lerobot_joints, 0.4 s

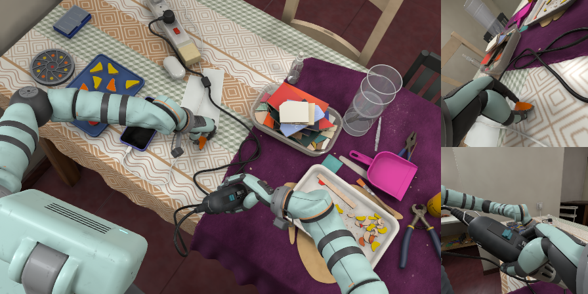R joints 95 60 -95 96 -17 53 121, 450 -32 160, -66 48 -58, 47 86 18, 25, tips 11 16 104, 17 57 107, 2 50 105. L joints 64 52 -58 97 66 -65 53, 591 139 12, 0 0 -100, -90 44 0, 10, tips 12 -24 105, 13 -56 106, 6 -37 57. Torso joints 170. Base. Camera 126 -202 1155, 38 23 -90, 63 -77 7
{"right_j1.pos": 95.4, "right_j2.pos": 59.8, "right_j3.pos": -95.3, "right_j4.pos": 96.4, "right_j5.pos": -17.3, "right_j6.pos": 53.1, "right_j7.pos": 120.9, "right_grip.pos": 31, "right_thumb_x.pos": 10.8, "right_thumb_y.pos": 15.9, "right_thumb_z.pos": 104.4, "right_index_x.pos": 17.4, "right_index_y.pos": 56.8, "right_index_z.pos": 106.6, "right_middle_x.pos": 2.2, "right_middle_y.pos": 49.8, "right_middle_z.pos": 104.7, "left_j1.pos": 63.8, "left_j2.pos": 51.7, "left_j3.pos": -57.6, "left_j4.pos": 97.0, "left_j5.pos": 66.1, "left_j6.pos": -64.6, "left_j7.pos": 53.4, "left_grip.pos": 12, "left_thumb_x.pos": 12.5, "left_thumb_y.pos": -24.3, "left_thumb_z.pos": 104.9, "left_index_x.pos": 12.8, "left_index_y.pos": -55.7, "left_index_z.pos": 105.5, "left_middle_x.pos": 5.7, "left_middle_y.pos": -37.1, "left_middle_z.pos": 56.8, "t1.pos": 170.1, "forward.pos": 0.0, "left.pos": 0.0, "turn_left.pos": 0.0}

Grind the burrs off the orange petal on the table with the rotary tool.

{"right_j1.pos": 95.6, "right_j2.pos": 59.9, "right_j3.pos": -95.4, "right_j4.pos": 96.5, "right_j5.pos": -17.3, "right_j6.pos": 53.1, "right_j7.pos": 121.0, "right_grip.pos": 12, "right_thumb_x.pos": 14.2, "right_thumb_y.pos": 28.8, "right_thumb_z.pos": 102.5, "right_index_x.pos": 17.1, "right_index_y.pos": 46.5, "right_index_z.pos": 104.1, "right_middle_x.pos": 3.0, "right_middle_y.pos": 47.9, "right_middle_z.pos": 103.9, "left_j1.pos": 66.0, "left_j2.pos": 52.6, "left_j3.pos": -58.5, "left_j4.pos": 89.1, "left_j5.pos": 91.0, "left_j6.pos": -55.7, "left_j7.pos": 7.7, "left_grip.pos": 0, "left_thumb_x.pos": 13.5, "left_thumb_y.pos": -28.4, "left_thumb_z.pos": 103.9, "left_index_x.pos": 13.7, "left_index_y.pos": -50.9, "left_index_z.pos": 104.5, "left_middle_x.pos": 5.7, "left_middle_y.pos": -37.1, "left_middle_z.pos": 57.0, "t1.pos": 170.2, "forward.pos": 0.0, "left.pos": -0.1, "turn_left.pos": 0.0}
